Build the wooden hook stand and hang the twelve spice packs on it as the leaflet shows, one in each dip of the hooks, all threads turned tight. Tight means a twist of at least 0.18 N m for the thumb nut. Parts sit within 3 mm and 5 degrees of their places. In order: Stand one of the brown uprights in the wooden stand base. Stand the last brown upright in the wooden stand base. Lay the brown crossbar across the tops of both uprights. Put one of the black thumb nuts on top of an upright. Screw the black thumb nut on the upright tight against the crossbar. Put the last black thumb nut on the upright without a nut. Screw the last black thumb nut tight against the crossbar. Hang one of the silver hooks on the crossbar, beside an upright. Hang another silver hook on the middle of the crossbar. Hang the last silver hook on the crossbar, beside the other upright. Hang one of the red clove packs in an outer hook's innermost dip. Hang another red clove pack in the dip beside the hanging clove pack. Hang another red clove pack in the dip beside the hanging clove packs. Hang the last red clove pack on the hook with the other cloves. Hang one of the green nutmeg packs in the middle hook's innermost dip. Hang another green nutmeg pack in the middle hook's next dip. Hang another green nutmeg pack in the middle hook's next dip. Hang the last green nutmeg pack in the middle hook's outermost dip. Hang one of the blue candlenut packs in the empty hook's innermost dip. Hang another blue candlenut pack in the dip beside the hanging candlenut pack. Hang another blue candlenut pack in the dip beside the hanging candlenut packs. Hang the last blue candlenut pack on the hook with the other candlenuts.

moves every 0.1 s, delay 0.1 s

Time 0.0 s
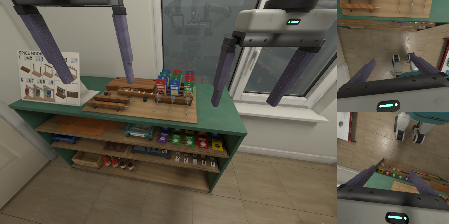C538 R546546312500600500400500500128e602492264 L462533316500600500600500500128e410483264 E499538

hold
R500498500 L500498500
R500494500e500494500 L500494500e500494500
R500488500e500488500 L500488500e500487500
R500483500e500482500 L500483500e500482500
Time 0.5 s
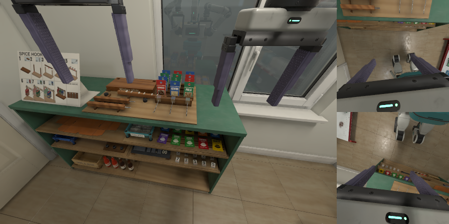C538 R546545312500600500400500500128e602492264 L461532316500600500600500500128e410483264 E499538

R500479500e500480500 L500479500e500480500
R500475500e499478500 L500475500e501479500
R500475500e499479500 L500475500e502479500
R500478500e499480500 L500478500e501480500
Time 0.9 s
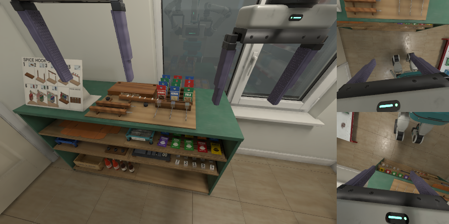C538 R546545312500600500400500500128e602492264 L461531316500600500600500500128e410483264 E499538

R500482500e500481500 L500482500e500481500
R500481500e500481500 L500481500e500481500
R500481500e500481500 L500481500e499481500
R500481500e500480500 L500480500e500480500
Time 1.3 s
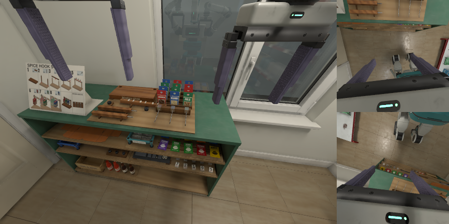C538 R546544312500600500400500500128e602492264 L461530316500600500600500500128e411484264 E499538

R500482500e500480500 L500482500e499480500
R500481500e500480500 L500481500e499480500
R500480500e500480500 L500480500e500480500
R500480500e500480500 L500480500e500480500
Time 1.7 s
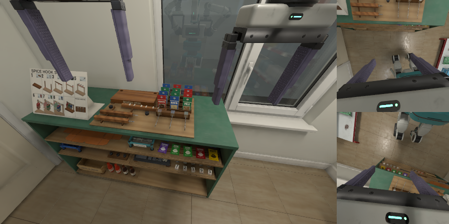C538 R546544312500600500400500500128e602492264 L462531316500600500600500500128e410484264 E499538

R500479500e500480500 L500480500e500480500
R500479500e500480500 L500480500e500480500
R500481500e500480500 L500481500e500480500
R500482500e500480500 L500481500e500480500
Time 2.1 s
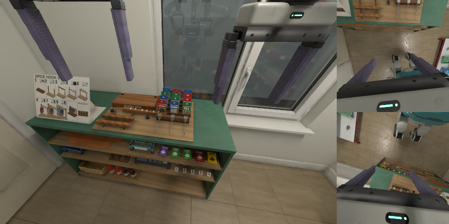C538 R546544312500600500400500500128e602492264 L462531316500600500600500500128e410484264 E499538

R500482500e501481500 L500481500e499480500
R500485500e502481500 L500485500e498481500
R500490500e501486500 L500491500e498486500
L500496500
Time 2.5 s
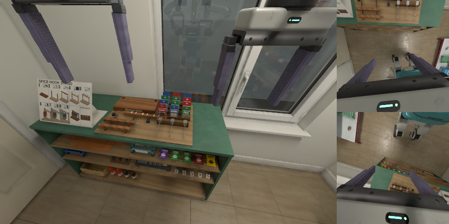C538 R546546312500600500400500500128e602493264 L462532316500600500600500500128e410484264 E499538

hold
hold
hold
hold
hold
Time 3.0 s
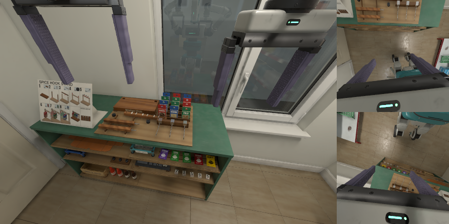C538 R546546312500600500400500500128e602492264 L462533316500600500600500500128e410483264 E499538

B501500504
B503500512
B506500520
B509500528
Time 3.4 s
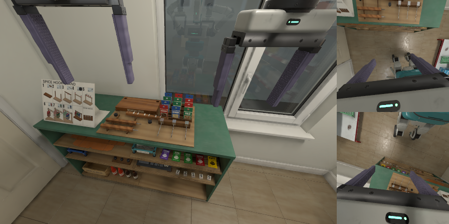C538 R546546312500600500400500500128e602492263 L462532316500600500600500500128e410483265 E499538

R499500501 B511500536
L499500500 B513501544
B515501550
B516501557
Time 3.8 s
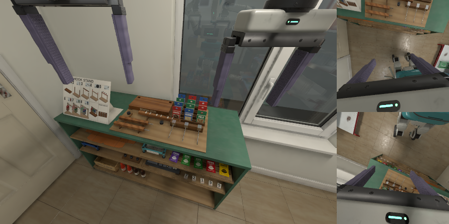C538 R546546312500600500400500500128e603492261 L461532316500600500600500500128e411483265 E499538

B518501562
B520501567
L499500500 B521501572
R499500501 B522502576
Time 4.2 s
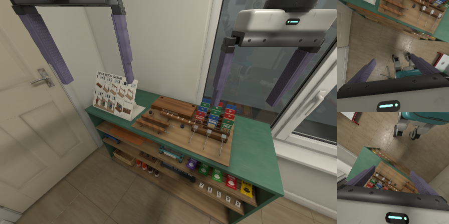C538 R546546312500600500400500500128e603492260 L461532316500600500600500500128e411483265 E499538

B523502578
B523502580
B523502581
B524502581
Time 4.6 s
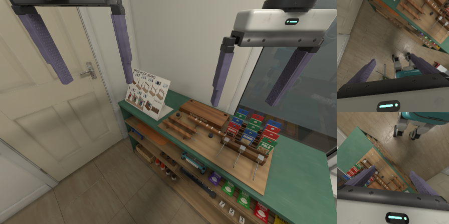C538 R546546312500600500400500500128e602492264 L461532316500600500600500500128e409483264 E499538

B524501580
B523501579
B522502577
B522502574
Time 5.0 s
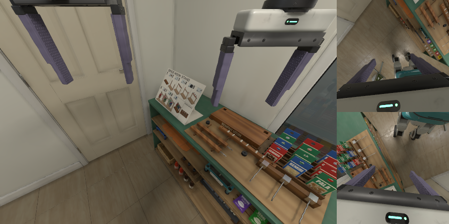C538 R546546312500600500400500500128e603492260 L461532316500600500600500500128e411483265 E499538

B520501569
B519501564
B517501559
B516501554
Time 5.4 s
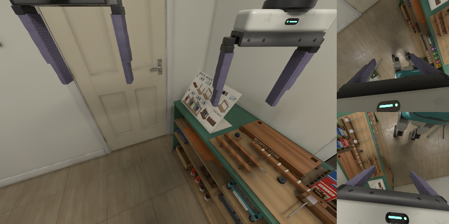C538 R546546312500600500400500500128e603492261 L461532316500600500600500500128e411483265 E499538

L500500500 B514500547
B511500539
R501500499 B509500532
B507500524
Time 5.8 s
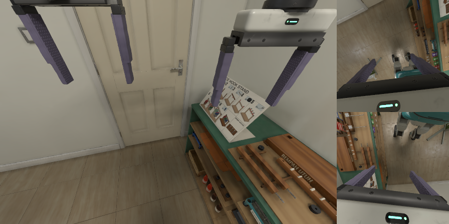C538 R546546312500600500400500500128e602492262 L461533316500600500600500500128e410483264 E499538

L500500500 B505500516
R502500500 L501500500 B502500507
B504500502
B513500500
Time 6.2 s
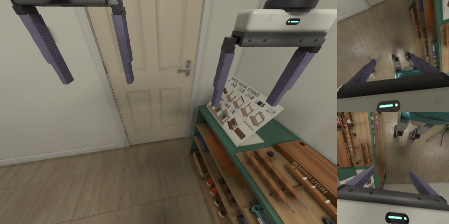C538 R546546312500600500400500500128e602492264 L461533316500600500600500500128e410483264 E499538

B525500499
B536500499
B545500499
B553500500
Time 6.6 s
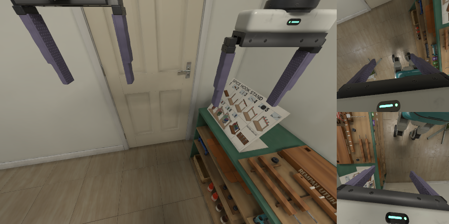C538 R546546312500600500400500500128e602492262 L461532316500600500600500500128e410483261 E499538

L500500501 B559500499
B563500499
B564500499
B564500499
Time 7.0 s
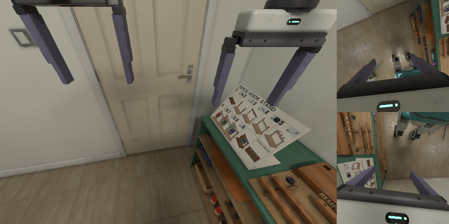C538 R546546312500600500400500500128e602492264 L461532316500600500600500500128e410483264 E499538

B562500499
B557500499
B550500499
B542500500
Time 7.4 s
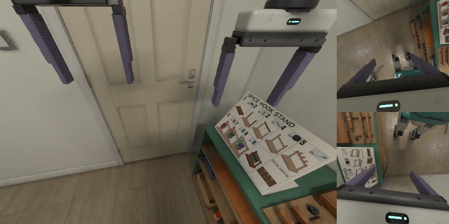C538 R546546312500600500400500500128e602492264 L461533316500600500600500500128e410483264 E499538

B532500500
B522500500
B510500499
B503500496
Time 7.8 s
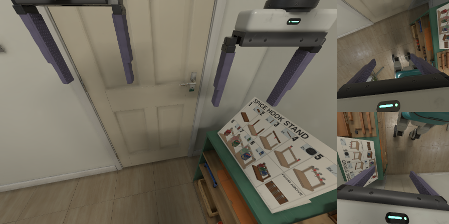C539 R546546312500600500400500500128e602492263 L461533316500600500600500500128e410483263 E499538

B503500488
B507500477
L501501503 B511500465
R501501501 L502501502 B514500455
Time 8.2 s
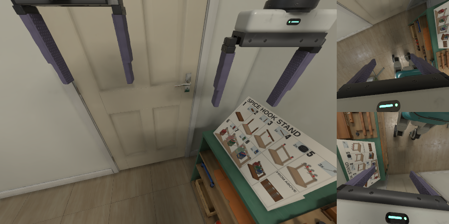C538 R546546312500600500400500500128e602492265 L462532316500600500600500500128e409483262 E499538

B517499447
B519499439
B521499432
R501500501 B522499428
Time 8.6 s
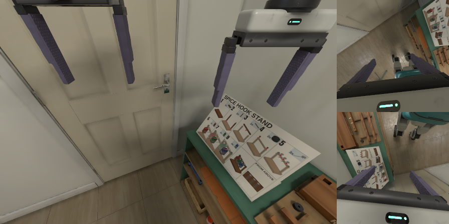C538 R546546312500600500400500500128e603492264 L462532316500600500600500500128e410483264 E499538

R501500500 B523498425
L501500500 B523498423
B523498422
B523498424
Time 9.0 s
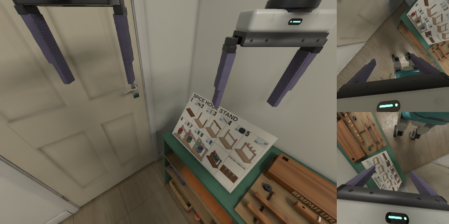C538 R546546312500600500400500500128e601492266 L462533316500600500600500500128e409483260 E499538

B522498428
B520499433
B518499439
B516499447
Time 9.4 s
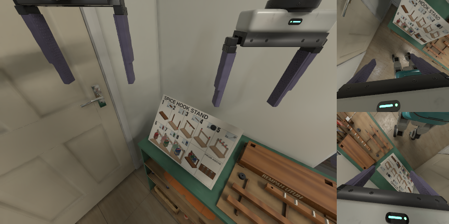C538 R546546312500600500400500500128e601492265 L462533316500600500600500500128e409483261 E499538

B513500456
L499500500 B510500466
B507500477
R499499500 B504500488
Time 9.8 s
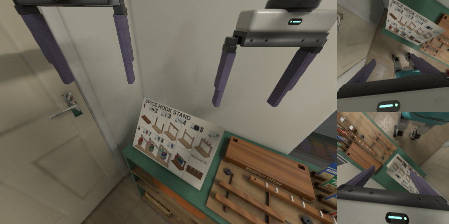C538 R546546312500600500400500500128e602492264 L462533316500600500600500500128e410483263 E499538

R498500500 L499500499
hold
hold
hold
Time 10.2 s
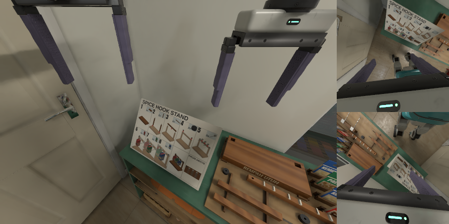C538 R546546312500600500400500500128e602492264 L462533316500600500600500500128e410483264 E499538

R501500501
hold
hold
hold
E491499
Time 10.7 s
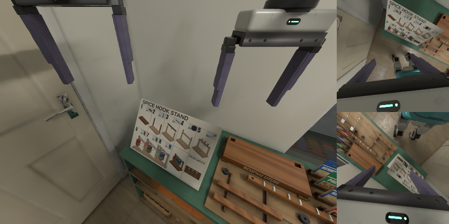C538 R546546312500600500400500500128e602492264 L462533316500600500600500500128e410483264 E499538

E467498
E436495
E411494
E403493
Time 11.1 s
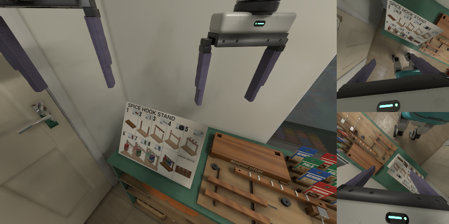C538 R532546319500600500401500484128e595492281 L448533308500600500599500517128e405483249 E490537

E418494
E448496
hold
hold
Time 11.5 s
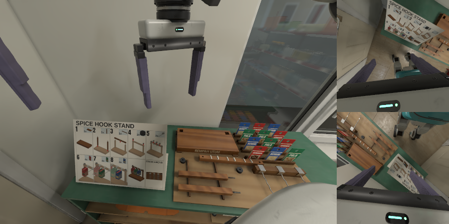C536 R501546324500600500412500453128e573493309 L425533288500600500588500548128e404484217 E471536

hold
hold
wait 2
R501503500499502500460
R502507499498505501460
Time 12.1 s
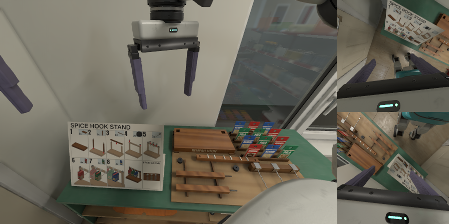C536 R500547324500600500413500451128e572493310 L424533286500600500587500549128e405484216 E470536

R504513499497508502460
R506518498495512503500
R507523498494515504460
R508524498493516504460
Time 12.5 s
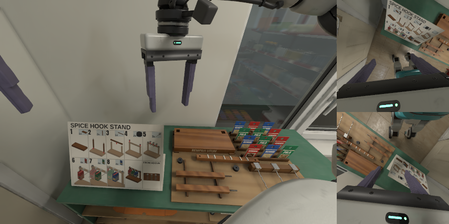C536 R501552324497600495408495462088e576496312 L424533286500600500587500549128e405484216 E470536

R508524498493516504475e520514502
R507525498493517504500e521514500
R507525498493517504500e521516500
R507525499493516504500e521519501
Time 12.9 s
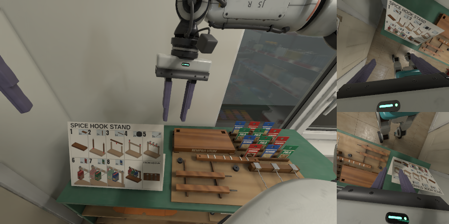C536 R505564323487598486401486491044e585502313 L424533286500600500587500549128e405484216 E470536

R507524499494516504500e522525503
R507524499494517504500e523528502
R507524499493517504500e523524498
R507525499493516504500e521527498
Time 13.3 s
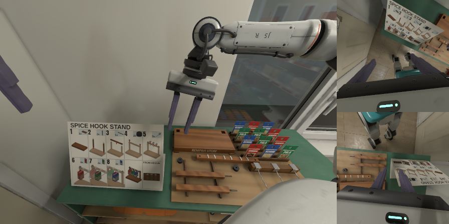C536 R508575322477595481404480518044e594512313 L424533286500600500587500549128e405484216 E470536

R507525499494516504500e523530496
R507524499493517504500e522528493
R507524499493517504500e521528491
R507524500494516504500e521529489
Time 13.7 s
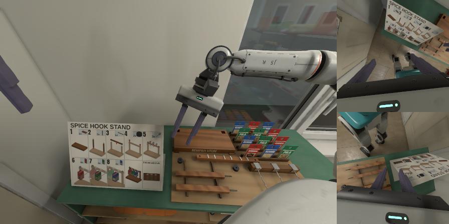C536 R511586322465591478413477544044e604524311 L424533286500600500587500549128e404484216 E470536

R507524500494516504500
R507524500493516504500
R507524500493517504500
R507524500494517504500
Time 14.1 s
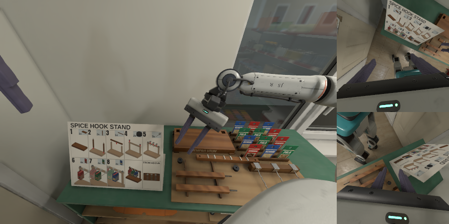C536 R514597322454587480428478566044e612536305 L424533286500600500587500549128e405484216 E470536

R507524501494517504500
R507524501493516504500
R507524501493516504500
R508524501494517504500
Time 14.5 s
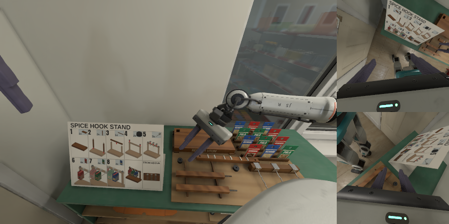C536 R517608322444581484449482584044e619545297 L424533286500600500587500549128e405484216 E470536

R508524500494517504500e512507480
R508524501493516504500e510501483
R508525502493516504500e508500485
R507524502494517504500e506500487
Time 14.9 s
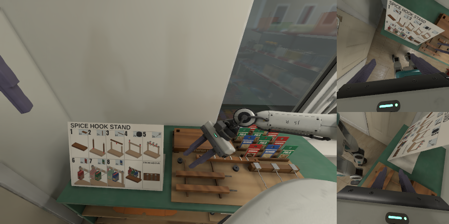C536 R520617322437577490470488595044e624548289 L424533286500600500587500549128e404484216 E470536

R507524501494517504500
R508523501494516504500
R507524502495513503500e501495500
R505524501496510502500e497495507
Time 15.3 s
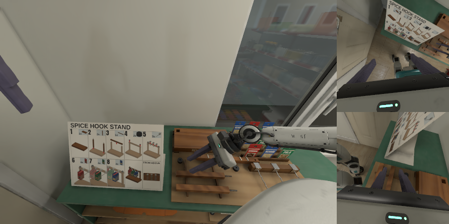C536 R523628323431572500496496600044e626548283 L424533286500600500587500549128e405484216 E470536

R503521501e496497510
R502515501499502500500e497498509
R501508500e498498506
R500503500
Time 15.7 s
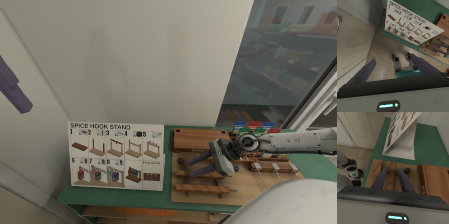C536 R525637323429571504505500600044e625547287 L424533286500600500587500549128e405484216 E470536

hold
hold
hold
R503503499
R505507498
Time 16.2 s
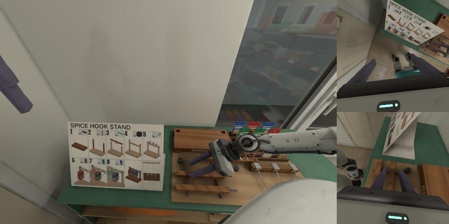C536 R525638323430571504505500600044e624546288 L424533286500600500587500549128e405484216 E470536

R503513499
R501519500
R501517500
R501511500
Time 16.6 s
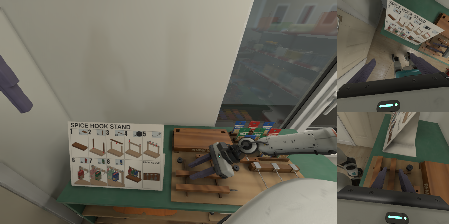C536 R526643323429571503505500600044e623547291 L424533286500600500587500549128e405484216 E470536

R501505500
hold
hold
R500500500501500500469
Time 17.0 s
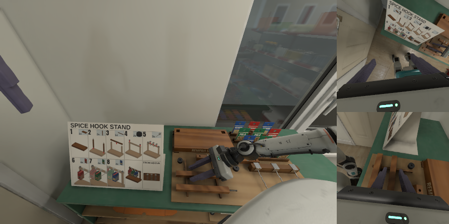C536 R526646323429571504505500600044e622547292 L424533286500600500587500549128e405484216 E470536

hold
R500501500
hold
hold
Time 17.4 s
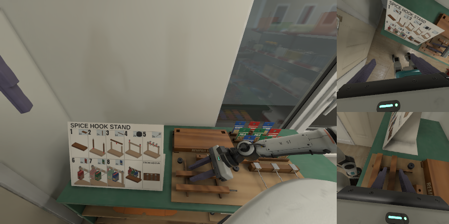C536 R526646323429571504505499600038e622547292 L424533286500600500587500549128e405484216 E470536

hold
hold
hold
R500493500
R500486500
